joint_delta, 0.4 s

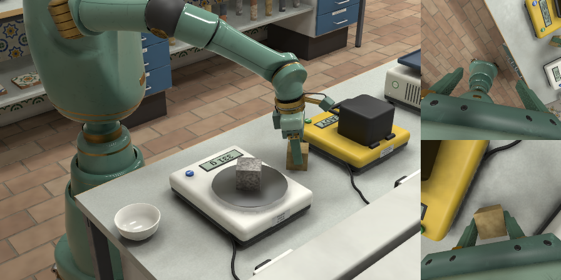R joints -67 146 34 64 139 -55 32, 617 -371 36, 18 0 -98, -6 -100 -1, 50. L joints 128 1 -95 66 163 -123 108, 475 -25 343, 0 0 -100, 0 -100 0, 110. Torso joints 332. Camera 569 -1511 745, -12 85 -51, 99 12 -3

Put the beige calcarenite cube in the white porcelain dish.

R523485526510490456523490 L502500500499502499501500 T499
